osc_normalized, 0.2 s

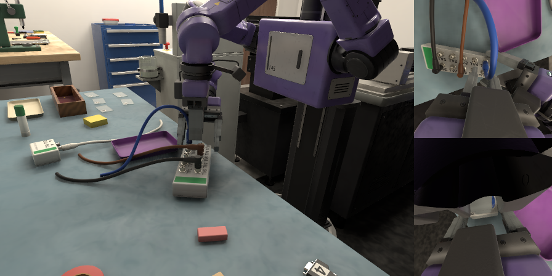R 538 182 831, 40 66 -64, 86 -52 0, 76. L 550 195 871, 0 0 -100, -52 -85 0, 25. Camera 800 707 1115, -43 -80 -41, -89 46 3

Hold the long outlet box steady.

[0.000, 0.000, 0.000, 0.000, 0.000, 0.000, -0.61, 0.027, -0.018, -0.026, 0.000, 0.000, 0.000, 0.46]
